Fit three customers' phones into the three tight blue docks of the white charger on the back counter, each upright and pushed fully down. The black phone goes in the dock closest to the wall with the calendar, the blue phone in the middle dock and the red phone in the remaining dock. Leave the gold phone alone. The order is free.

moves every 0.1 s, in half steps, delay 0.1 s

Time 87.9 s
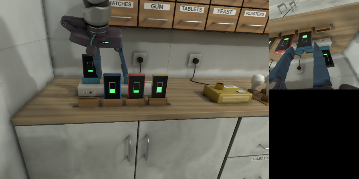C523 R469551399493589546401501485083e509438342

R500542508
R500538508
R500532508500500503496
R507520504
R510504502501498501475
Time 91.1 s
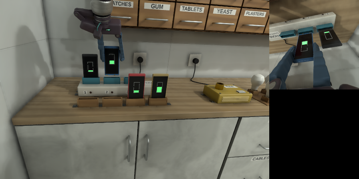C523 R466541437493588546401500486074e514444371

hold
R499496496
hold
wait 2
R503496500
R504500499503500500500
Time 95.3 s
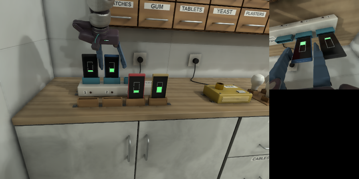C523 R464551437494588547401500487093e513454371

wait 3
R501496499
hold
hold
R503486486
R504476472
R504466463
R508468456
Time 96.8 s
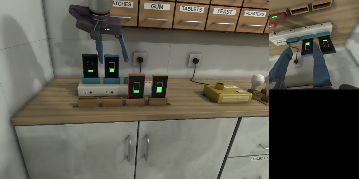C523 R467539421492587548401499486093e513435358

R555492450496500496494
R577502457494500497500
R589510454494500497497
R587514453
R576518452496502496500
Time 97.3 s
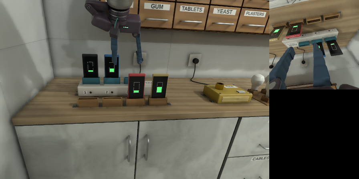C523 R486538408491588547401498484084e517423345

R548518460
R523516469
R508510482
hold
R501496499
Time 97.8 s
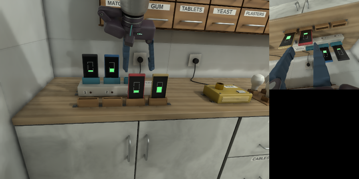C523 R495542401493589546401500485084e519423338

hold
hold
R500506500497500500500
R499516501
R500528506
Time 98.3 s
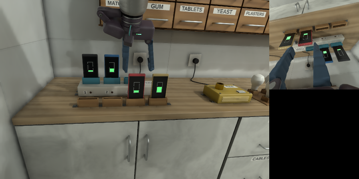C523 R494543401494589544401500486084e519423339

R501536507
R503542509
R501542510
R500540511
R498542510
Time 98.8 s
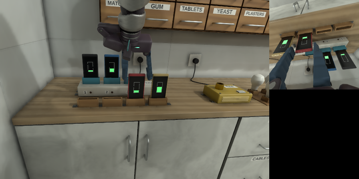C523 R494555404494590544401501486084e517432343

R500540508
R501532507500498503495
R507516504
R511504500499500501475
R507498499500500500500
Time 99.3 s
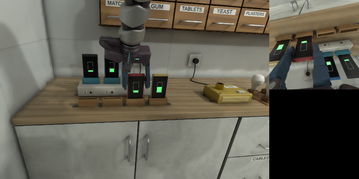C523 R495563406494590544401500485076e519442347

R504498499
hold
hold
hold
R503480500
R503460500
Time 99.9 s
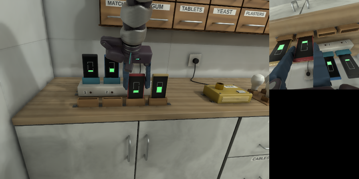C523 R495563406493590544401500485074e519442347

R501442499
R501436499
R501432510
R499434523
R496448537
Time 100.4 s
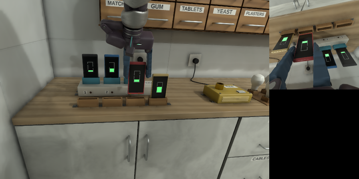C523 R495549407493590544401500485074e519429346

R495462549503500500500
R493474571
R491476592
R489484602
R489498596504498504500
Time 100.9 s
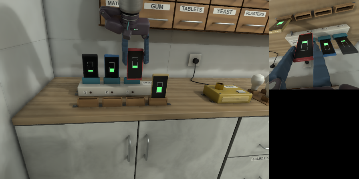C523 R493540424495590544401502486074e523424360

R493504571
R495506544
R498502518
hold
hold
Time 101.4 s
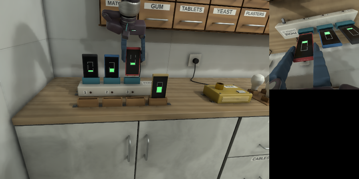C523 R490542441493589545401500485074e526431374

hold
R499496499
hold
hold
R497496497
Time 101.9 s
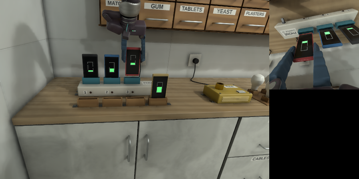C523 R490542441493589545401500485074e526431373

hold
R500496497
hold
hold
hold
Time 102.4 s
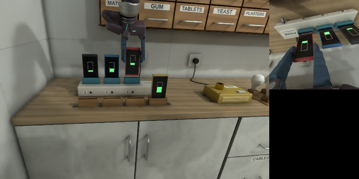C523 R490542441493589545401500485074e526431373

R503498497
R504502496499502499500
R504506496
R501506499500500500500
R503508497
R503508497
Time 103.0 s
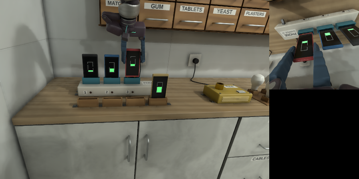C523 R490543441494589545401500486074e526433374

R502506496
R500506497
R500508497
R500508497
R503506497
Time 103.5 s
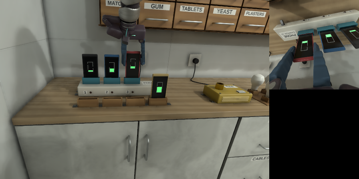C523 R491546441494589544401500486074e525435374

R503506497
R501506499
R500506497
R501506499
R501506499
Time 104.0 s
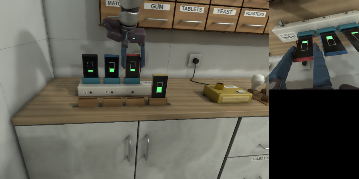C523 R491550441494589544401500486074e525437375

R503506497
R503506497
R503512497
R501496499
hold
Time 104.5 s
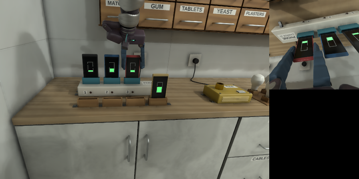C523 R490551441494589545401501486074e525439375

hold
hold
hold
hold
R503498497500500500519
